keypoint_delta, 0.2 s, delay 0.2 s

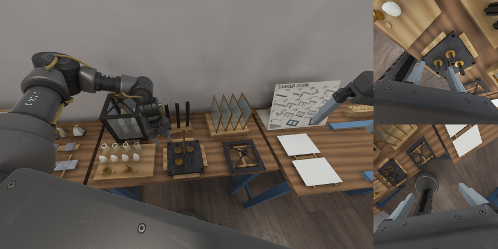R 392 267 215, 0 100 0, 97 0 -25, 110. L -117 602 365, 16 97 -18, 77 -1 64, 54. Base. Head 14 52. Camera 774, 0 79 62, 100 0 0

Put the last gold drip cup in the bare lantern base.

R501500500 L385504455497500520523499495 B500500500
